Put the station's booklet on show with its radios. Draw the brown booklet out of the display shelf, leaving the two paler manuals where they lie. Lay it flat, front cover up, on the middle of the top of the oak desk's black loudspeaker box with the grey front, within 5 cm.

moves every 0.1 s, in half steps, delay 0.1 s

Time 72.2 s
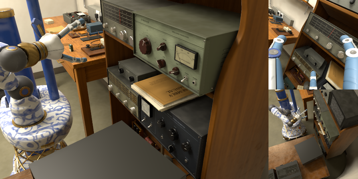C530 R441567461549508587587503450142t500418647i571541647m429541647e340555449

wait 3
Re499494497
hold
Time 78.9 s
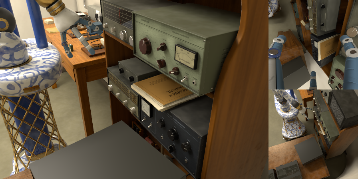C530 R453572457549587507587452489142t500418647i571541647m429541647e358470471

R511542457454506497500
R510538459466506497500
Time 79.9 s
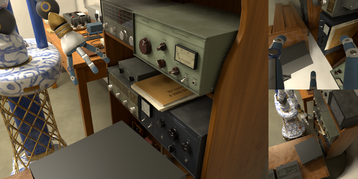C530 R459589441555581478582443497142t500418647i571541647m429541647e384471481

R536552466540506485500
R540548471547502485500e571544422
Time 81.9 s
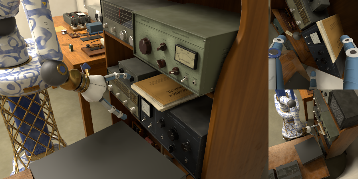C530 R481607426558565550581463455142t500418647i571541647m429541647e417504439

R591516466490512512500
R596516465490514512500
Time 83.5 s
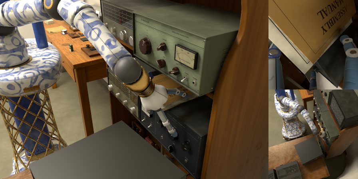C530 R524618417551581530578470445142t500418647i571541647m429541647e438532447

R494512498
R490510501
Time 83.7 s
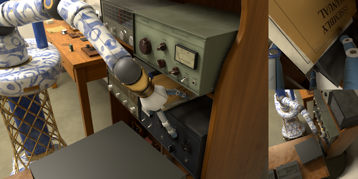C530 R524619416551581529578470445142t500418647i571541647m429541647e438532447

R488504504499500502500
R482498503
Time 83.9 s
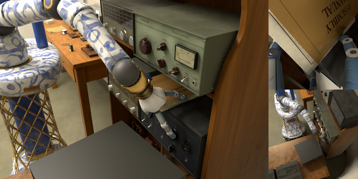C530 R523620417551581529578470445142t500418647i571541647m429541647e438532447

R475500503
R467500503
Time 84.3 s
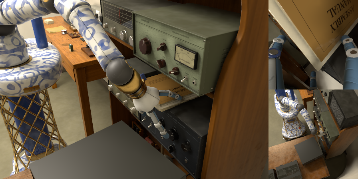C530 R517620417551581529578470445142t500418647i571542646m429541647e436527448

R461500506
R461500508
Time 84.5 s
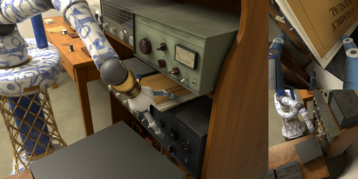C530 R513620418551581529578470445142t500418647i571542646m429541647e435524448

R461500508i499498501
R461500508
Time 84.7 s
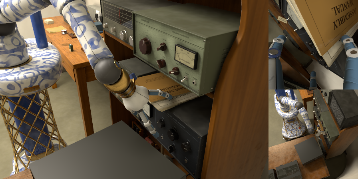C530 R509620419551581529578470445142t500418647i572542646m429541647e434521448

R463500510
R464498512
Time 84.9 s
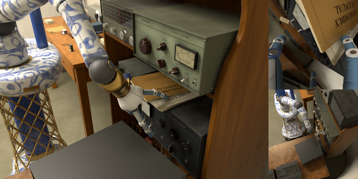C530 R505620420551581529578470445142t500418647i571542646m429541647e433518448

R464498512i499498500
R464500512i500498500
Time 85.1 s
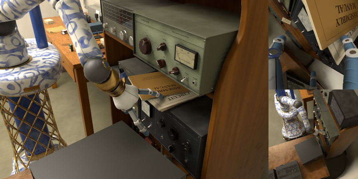C530 R500620421552581529578470445142t500418647i571541647m429541647e430513449

R464502515i500498500
R469500516
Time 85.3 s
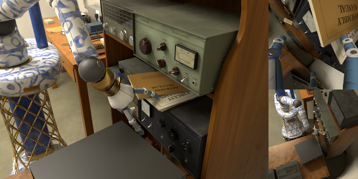C530 R497620422552581529578470445142t500418647i571541647m429541647e430512449

R475498513
R490492505
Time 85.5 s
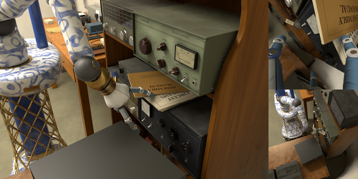C530 R494620424552581529578470445142t500418647i571540647m429541647e428510449

R500486500
R502480497i501500500
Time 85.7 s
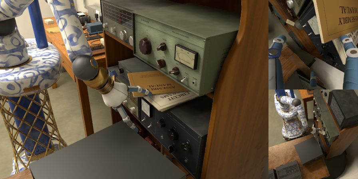C530 R493619424551581529578470445142t500418647i571540647m429541647e428509449

R499478497i500501500
R498486499
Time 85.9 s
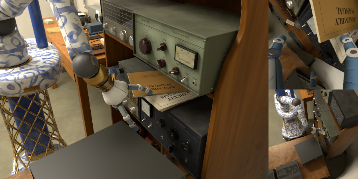C530 R493617424551581529578470445142t500418647i571540647m429541647e427508450

hold
hold
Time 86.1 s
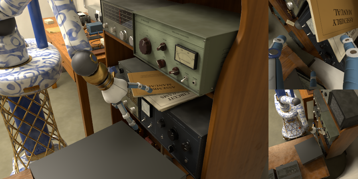C530 R493616424551581529578470445142t500418647i571541647m429541647e427507450

R499498502497498493500t500503500i497499500m502499500
R500496504494494487500t500509500i493496500m507496500
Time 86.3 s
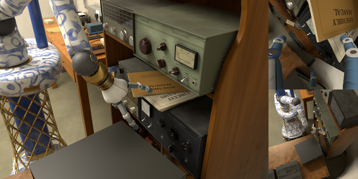C530 R493616424552581529578470445142t500418647i571541647m429541647e427507450

R500494507492490478500t500512500i490494500m510494500
R499494509491488473500t500511500i490494500m510495500
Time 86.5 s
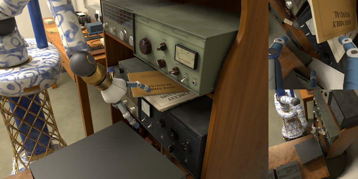C530 R493615425556578529577464448136t500424647i566538647m434538647e426506450

R498494511491488470500t500508500i491495500m509495500
R500494512489486469500t500506500i491495500m509495500
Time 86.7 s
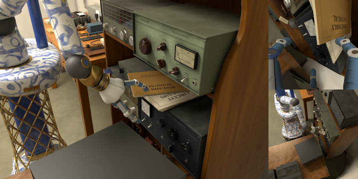C530 R494614426563573529575454453121t500431647i559534647m440535647e424505447

R501496510489486469500t500504500i490495500m509494500
R501496510490486467500t500505500i490495500m509494500
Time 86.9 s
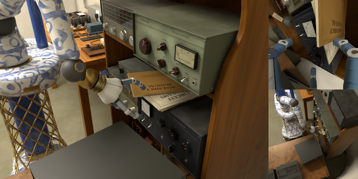C530 R494614427569566529571444459111t500435647i554531647m446532647e422505445

R501496510490486467500t500507500i490494500m509494500
R500496512490486467500t500508500i490494500m510495500
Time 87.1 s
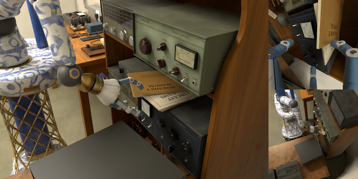C530 R494613428575558531566434464100t500438647i548528647m451528647e421506442

R501496510489486469500t500508500i490494500m510495500
R501496510488486466500t500508500i490494500m510494500
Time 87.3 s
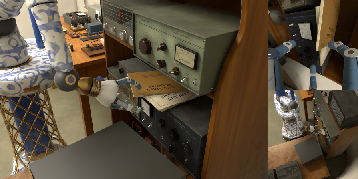C530 R495612429580550533559425470088t500443647i542525647m457525647e420508439

R501496510488486466500t500508500i490494500m510494500
R501496510490486467500t500508500i489494500m511494500
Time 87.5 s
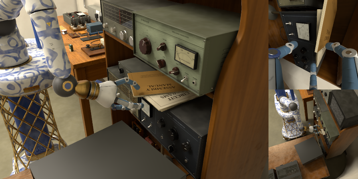C530 R495612430584542535551417476076t500448647i537521647m462522647e420511436

R502498511490486467500t500510500i489494500m511494500
R501498510490488467500t500512500i489493500m511493500
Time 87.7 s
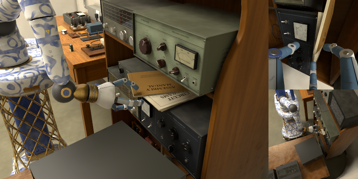C530 R495611432587533538542411482063t500453647i530518647m469518647e420515433

R502498511490486467500t500512500i495497500m507496500
R502498511489486469500t500513499i495497499m505497499
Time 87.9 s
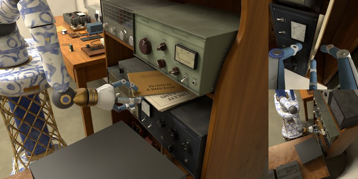C530 R495610433588524541531406487048t500461647i524514647m475514647e420519431

R503500509489488469500t500513499m504498499
R502498508491488470500t500504499i493496498m507496498
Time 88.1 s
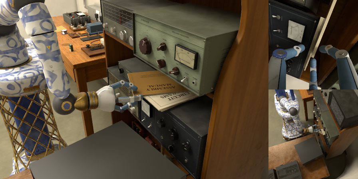C530 R496610434588516545521403492040t500469647i522513647m477513647e421523428

R503498507492490476500t500512495i481489491m520489491
R501500506493492481500t500503500i500500501m500500501
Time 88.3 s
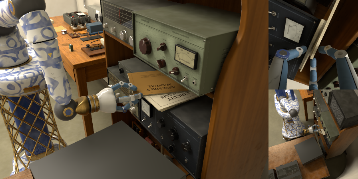C530 R496610435587508548511401496031t500473646i519511646m481511646e421528426

R501502506495494485500t500507498i494497497m506497497
R501502503498496489500t500512496i488493493m512492492
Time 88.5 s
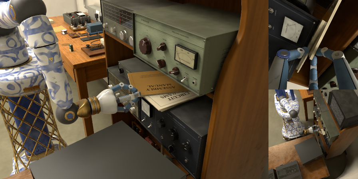C530 R496610436586503550504400499019t500478645i513508644m487509644e421531425

R501500503499498494500t500499502i506503502m493503502
Rt500495503i511505504m488505504
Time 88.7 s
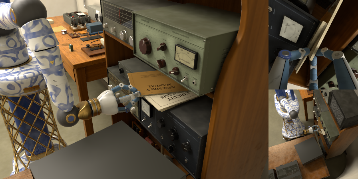C530 R496610436586500551501400500008t500485642i508506641m492507641e421534425

Ri516507506m484507506
Ri508504503m492503503
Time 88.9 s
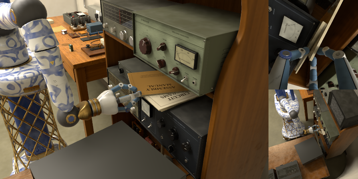C530 R496610436586500551501400500026t500478646i517510645m482511645e421534425

Rt500502501i499499501m501499501
R499498502500498500500t500504501i495497500m505497500
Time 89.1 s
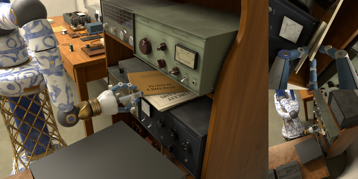C530 R496610436586500551501400500034t500477646i522513647m477513647e421534425

Rt500505500i494497499m506497499
R498500503t500506499i494497499m506497499
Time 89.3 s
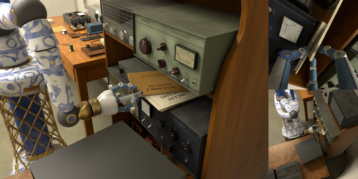C530 R496610436585500552501400500027t500480647i519511647m480511647e421534425

R498500503498500499500t500506500i495497500m505497500
Rt500505500i496497500m505498500
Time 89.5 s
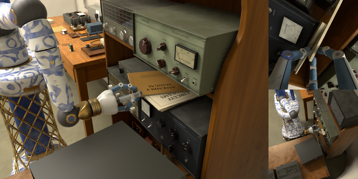C530 R496610437585500552501400500020t500483646i516509647m484509647e421534425

R500498500500498500500t500505500i496497500m505498500
Rt500505500i495497500m505497500
